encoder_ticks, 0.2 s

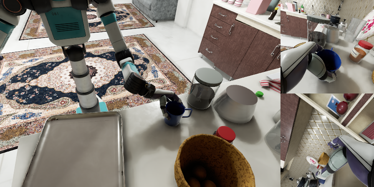R joints 0 42 15 123 -86 35 -121, 497 -231 305, 26 96 12, 97 -26 -4, 93, tips 15 -10 122, 21 103 119, 4 105 123, -13 105 119, -28 101 98. L joints 33 12 -13 81 -38 -85 128, 668 360 61, 73 23 -64, 29 -96 -1, 74, tips 15 -5 123, 21 -97 121, 4 -90 123, -13 -88 120, -28 -88 105. Torso joints 517. Camera 1016 37 595, -66 29 -69, 36 93 4
2047,2530,2214,3449,1072,2446,676,93,15,-10,122,21,103,119,4,105,123,-13,105,119,-28,101,98,2419,2189,1901,2967,1621,1076,3508,74,15,-5,123,21,-97,121,4,-90,123,-13,-88,120,-28,-88,105,517

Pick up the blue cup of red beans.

2046,2530,2214,3448,1073,2446,675,93,15,-10,122,21,103,119,4,105,123,-13,105,119,-28,101,98,2420,2187,1899,2966,1620,1075,3508,58,17,-45,113,21,-80,123,4,-74,121,-13,-84,120,-28,-88,105,517
